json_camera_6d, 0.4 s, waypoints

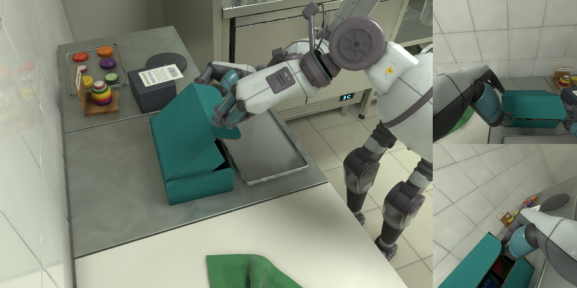R -51 -112 908, -70 67 -24, -69 -56 47, 0, tips 22 46 154, 25 69 155, 9 55 82. L 41 -57 711, -33 37 87, 83 -33 46, 39, tips 21 -18 153, 21 -98 154, 9 -55 93. Base. Camera 670, -1 -71 -71
{"right": {"position": [-0.051, -0.112, 0.908], "rotation": [-0.181, -0.492, -0.852, -0.688, -0.555, 0.467], "gripper": 0.000, "thumb": [0.022, 0.046, 0.154], "index": [0.025, 0.069, 0.155], "middle": [0.009, 0.055, 0.082]}, "left": {"position": [0.041, -0.057, 0.711], "rotation": [-0.452, -0.870, 0.196, 0.827, -0.327, 0.457], "gripper": 0.039, "thumb": [0.021, -0.018, 0.153], "index": [0.021, -0.098, 0.154], "middle": [0.009, -0.055, 0.093]}, "base": [0.000, 0.000, 0.000]}

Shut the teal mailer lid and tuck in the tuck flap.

{"right": {"position": [-0.052, -0.112, 0.908], "rotation": [-0.182, -0.490, -0.853, -0.693, -0.551, 0.465], "gripper": 0.000, "thumb": [0.020, 0.053, 0.152], "index": [0.026, 0.062, 0.153], "middle": [0.009, 0.055, 0.081]}, "left": {"position": [-0.007, -0.072, 0.756], "rotation": [-0.294, -0.828, 0.477, 0.955, -0.236, 0.179], "gripper": 0.038, "thumb": [0.021, -0.018, 0.153], "index": [0.021, -0.098, 0.154], "middle": [0.009, -0.055, 0.093]}, "base": [0.000, 0.000, 0.000]}
